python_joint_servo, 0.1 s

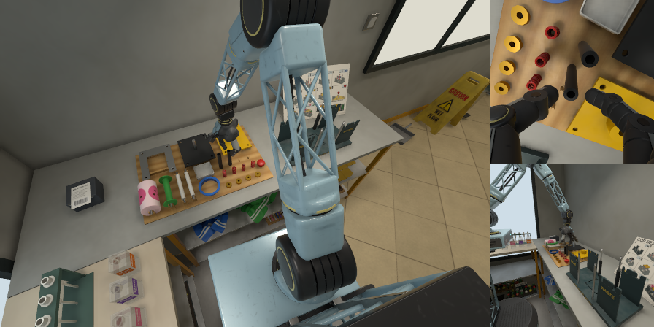R joints 4 34 9 114 -10 33 -13, 655 40 130, 0 -1 -100, 90 44 -1, 34, tips 0 -30 176, 30 125 157, 0 27 178, -30 123 158. Torso joints 545. Base. Head -19 53. Camera 10 179 887, 57 -20 -80, -33 -94 0
arm.servo_j([0.063, 0.601, 0.165, 1.985, -0.183, 0.574, -0.229])
arm.gripper.move(0.034)
arm.move_thumb(0.000, -0.030, 0.176)
arm.move_index(0.030, 0.125, 0.157)
arm.move_middle(0.000, 0.027, 0.178)
arm.move_ring(-0.030, 0.123, 0.158)
torso.move(0.545)
base.move(0.000, 0.000, 0.000)
head.move(-0.335, 0.927)

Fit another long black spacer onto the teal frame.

arm.servo_j([0.059, 0.621, 0.159, 1.988, -0.189, 0.548, -0.225])
arm.move_thumb(0.000, -0.030, 0.175)
arm.move_middle(0.000, 0.028, 0.178)
arm.move_ring(-0.030, 0.126, 0.157)
